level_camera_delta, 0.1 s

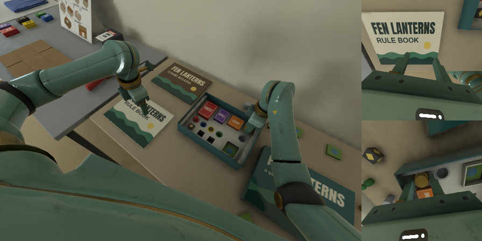R 292 528 294, 0 100 0, -61 0 -79, 39. L -155 434 336, 0 100 0, 62 0 -78, 60. Base. Camera 564, 0 85 53, 100 0 0

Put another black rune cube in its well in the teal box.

R500498500500500500509 L500500500 B500500500
